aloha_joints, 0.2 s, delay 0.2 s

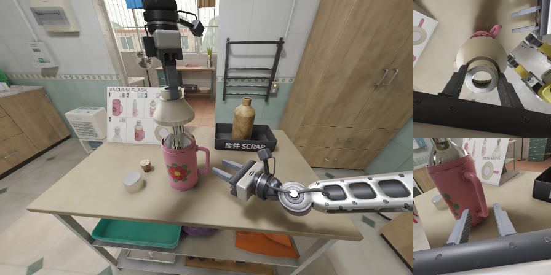R joints 91 44 -122 122 -39 -31 -59, 451 -2 118, 59 78 -21, 80 -60 0, 40. L joints 138 19 -123 67 136 -97 156, 484 138 347, 0 0 -100, -88 -47 0, 53. Torso joints 348. Base. Head 6 33. Camera 129 9 441, 83 9 -55, 11 -99 0
[2.404, 0.330, -2.142, 1.176, 2.368, -1.689, 2.720, 0.48, 1.587, 0.763, -2.127, 2.136, -0.682, -0.547, -1.021, 0.36, 0.348, 0.000, 0.000, 0.000, 0.107, 0.579]

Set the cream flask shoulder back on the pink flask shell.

[2.398, 0.335, -2.144, 1.188, 2.363, -1.677, 2.724, 0.36, 1.582, 0.738, -2.121, 2.114, -0.673, -0.549, -1.020, 0.36, 0.348, 0.000, 0.000, 0.000, 0.108, 0.579]
